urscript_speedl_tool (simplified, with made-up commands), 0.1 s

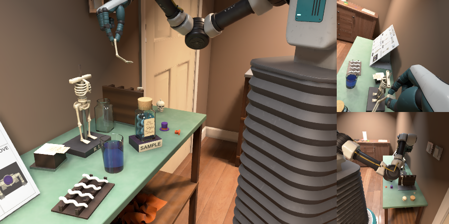R -168 93 923, 10 96 -25, -74 -10 -67, 0, tips 15 37 125, 17 57 126, 6 45 64, -10 41 58, -21 41 52. Base. Camera 427, 1 34 94, 100 -2 0

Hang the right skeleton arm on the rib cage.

speedl(in_tool([0.097, 0.173, -0.006, -0.14, 0.02, 0.59]), a=5)
rq_move(255)
set_thumb([0.000, 0.000, 0.000])
set_index([0.000, 0.000, 0.000])
set_middle([0.000, 0.000, 0.000])
set_ring([0.000, 0.000, 0.000])
set_little([0.000, 0.000, 0.000])
set_base([0.000, 0.000, 0.00])
